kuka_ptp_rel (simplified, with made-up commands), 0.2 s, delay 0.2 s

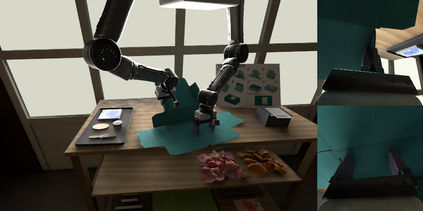R joints -10 10 -99 72 -12 -64 114, -102 -4 15, 0 0 -100, 17 99 0, 84. L joints -11 36 -79 108 -35 -65 85, 104 121 126, 48 -8 -87, 17 98 0, 3. Torso joints 689. Base. Camera -580 548 480, 78 -46 -43, -51 -86 -2

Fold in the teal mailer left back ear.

R: PTP_REL {A1 0.07, A2 0.06, A3 0.03, A4 0.07, A5 0.03, A6 -0.01, A7 -0.04}
R: GRIP(84.5)
L: PTP_REL {A1 -3.20, A2 -1.15, A3 -1.98, A4 -6.70, A5 -16.08, A6 -2.21, A7 11.32}
L: GRIP(0.0)
